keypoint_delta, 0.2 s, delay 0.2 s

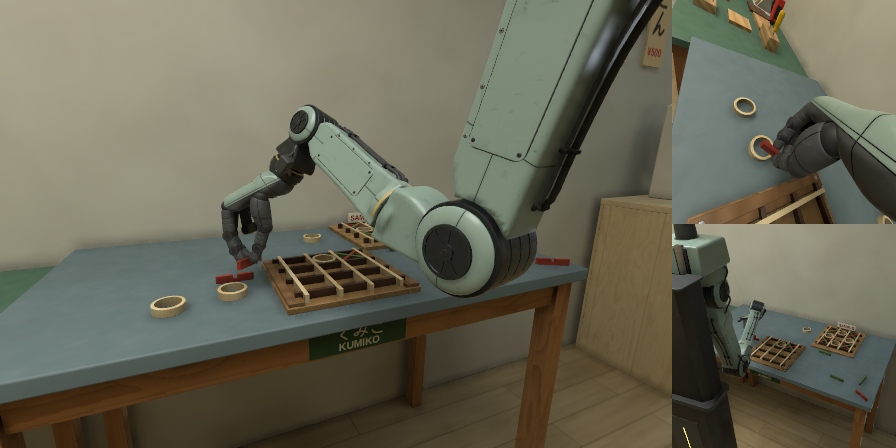R -167 199 618, -2 100 -3, -96 -1 29, 4, tips 20 43 149, 31 67 150, 9 65 150, -13 50 71. Base. Camera 278, 0 22 98, 100 0 0

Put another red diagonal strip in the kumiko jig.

R604505492495500492504500492t501506499i499497499m500497499r500500500 B500500500
